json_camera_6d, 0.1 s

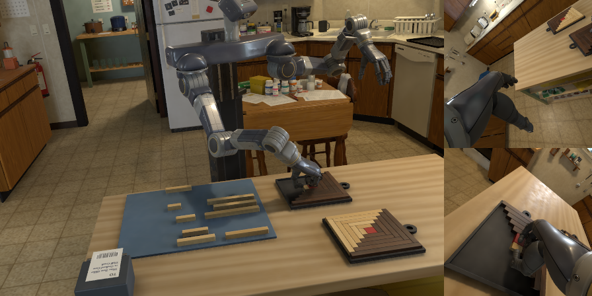R 290 138 1390, 6 88 46, 99 -12 10, 10, tips 18 29 106, 18 64 107, 6 44 66, -10 41 59, -22 40 54. L 598 -275 1629, 7 92 38, -42 -32 85, 96, tips 15 12 123, 21 -106 124, 4 -106 125, -13 -107 122, -28 -104 102. Base. Camera 696, -8 -92 -38
{"right": {"position": [0.290, 0.138, 1.390], "rotation": [-0.141, -0.453, 0.880, 0.988, -0.116, 0.099], "gripper": 0.010, "thumb": [0.018, 0.029, 0.106], "index": [0.018, 0.064, 0.107], "middle": [0.006, 0.044, 0.066], "ring": [-0.010, 0.041, 0.059], "little": [-0.022, 0.040, 0.054]}, "left": {"position": [0.598, -0.275, 1.629], "rotation": [-0.904, 0.224, -0.364, -0.421, -0.318, 0.850], "gripper": 0.096, "thumb": [0.015, 0.012, 0.123], "index": [0.021, -0.106, 0.124], "middle": [0.004, -0.106, 0.125], "ring": [-0.013, -0.107, 0.122], "little": [-0.028, -0.104, 0.102]}, "base": [0.000, 0.000, 0.000]}

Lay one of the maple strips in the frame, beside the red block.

{"right": {"position": [0.289, 0.135, 1.389], "rotation": [-0.142, -0.453, 0.880, 0.988, -0.116, 0.099], "gripper": 0.010, "thumb": [0.018, 0.029, 0.106], "index": [0.018, 0.064, 0.107], "middle": [0.006, 0.044, 0.066], "ring": [-0.010, 0.041, 0.060], "little": [-0.022, 0.040, 0.054]}, "left": {"position": [0.598, -0.275, 1.629], "rotation": [-0.904, 0.224, -0.364, -0.421, -0.318, 0.850], "gripper": 0.096, "thumb": [0.015, 0.012, 0.123], "index": [0.021, -0.106, 0.124], "middle": [0.004, -0.106, 0.125], "ring": [-0.013, -0.107, 0.122], "little": [-0.028, -0.104, 0.102]}, "base": [0.000, 0.000, 0.000]}
